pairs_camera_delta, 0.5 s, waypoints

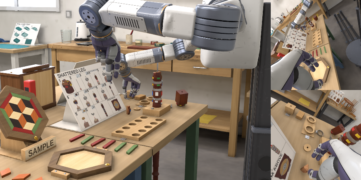R -35 28 2032, -11 95 29, 69 -13 71, 31, tips 15 24 125, 24 69 125, 6 70 125, -10 40 66, -22 39 60. L -69 -43 1117, -1 97 23, -17 23 -96, 31, tips 13 -24 124, 21 -74 125, 4 -67 125, -10 -42 57, -22 -41 51. Base. Camera 587, 0 -97 -23

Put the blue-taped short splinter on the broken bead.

R: position x=-3 y=+16 z=+4 rotation rx=+4.2 ry=+4.1 rz=+2.9 thumb thumb_x=+0 thumb_y=+0 thumb_z=+0 index index_x=+0 index_y=+1 index_z=+0 ring ring_x=+0 ring_y=+0 ring_z=+0 little little_x=+0 little_y=+0 little_z=+0 | L: position x=+0 y=+0 z=+0 grip=+1 thumb thumb_x=+0 thumb_y=+0 thumb_z=+0 index index_x=+0 index_y=+0 index_z=+0 middle middle_x=+0 middle_y=+0 middle_z=+0 ring ring_x=+0 ring_y=-1 ring_z=+0 little little_x=+1 little_y=+0 little_z=+1
